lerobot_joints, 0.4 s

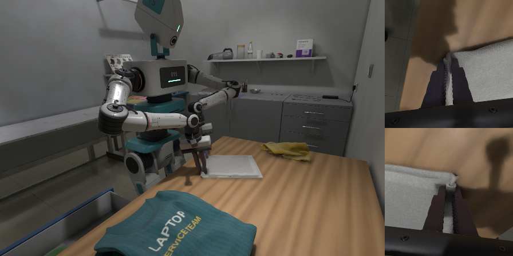R joints 65 49 -92 118 -117 67 137, 386 -135 817, 11 20 -97, -89 -41 -19, 13. L joints 74 14 -107 119 52 -82 48, 317 5 817, 23 -4 -97, 88 44 18, 10. Torso joints 395. Base. Camera 818 -864 1299, -52 79 -31, 84 54 -3
{"right_j1.pos": 65.4, "right_j2.pos": 48.8, "right_j3.pos": -91.8, "right_j4.pos": 118.2, "right_j5.pos": -116.6, "right_j6.pos": 67.0, "right_j7.pos": 136.8, "right_grip.pos": 10, "left_j1.pos": 74.0, "left_j2.pos": 14.4, "left_j3.pos": -107.5, "left_j4.pos": 119.5, "left_j5.pos": 52.3, "left_j6.pos": -82.1, "left_j7.pos": 47.8, "left_grip.pos": 8, "t1.pos": 395.1, "forward.pos": 0.0, "left.pos": 0.0, "turn_left.pos": 0.0}

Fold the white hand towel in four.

{"right_j1.pos": 65.9, "right_j2.pos": 48.5, "right_j3.pos": -91.5, "right_j4.pos": 118.0, "right_j5.pos": -115.8, "right_j6.pos": 67.6, "right_j7.pos": 136.6, "right_grip.pos": 6, "left_j1.pos": 74.4, "left_j2.pos": 14.8, "left_j3.pos": -107.1, "left_j4.pos": 119.6, "left_j5.pos": 53.2, "left_j6.pos": -82.2, "left_j7.pos": 47.2, "left_grip.pos": 4, "t1.pos": 394.6, "forward.pos": 0.0, "left.pos": 0.0, "turn_left.pos": 0.0}
